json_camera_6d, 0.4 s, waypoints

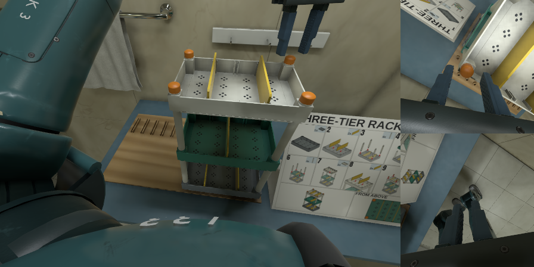R 390 167 253, 0 68 74, 58 60 -55, 14. L 190 -175 359, 2 76 65, -98 15 -15, 41. Base. Head 29 47. Camera 553, 0 -68 -73
{"right": {"position": [0.390, 0.167, 0.253], "rotation": [0.813, -0.429, 0.394, 0.583, 0.599, -0.549], "gripper": 0.014}, "left": {"position": [0.190, -0.175, 0.359], "rotation": [0.210, 0.630, -0.747, -0.978, 0.152, -0.146], "gripper": 0.041}, "base": [0.000, 0.000, 0.000], "head": [0.500, 0.819]}

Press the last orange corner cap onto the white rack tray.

{"right": {"position": [0.390, 0.168, 0.253], "rotation": [0.813, -0.429, 0.394, 0.583, 0.600, -0.549], "gripper": 0.014}, "left": {"position": [0.180, -0.199, 0.336], "rotation": [0.201, 0.632, -0.748, -0.979, 0.146, -0.140], "gripper": 0.060}, "base": [0.000, 0.000, 0.000], "head": [0.498, 0.819]}
